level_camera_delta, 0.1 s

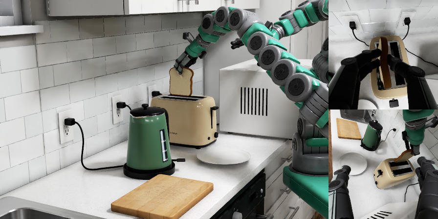R 321 186 1895, -80 46 -37, -57 -44 69, 126, tips 0 -75 146, 12 74 147, -12 74 147. L 63 245 1929, -52 73 44, 64 -1 77, 5, tips 0 11 145, 12 -11 146, -12 -11 146. Camera 559, -1 21 98, 100 3 0

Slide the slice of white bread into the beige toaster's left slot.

R500500500 L497508504500503500498t500499500i500501499m500501500
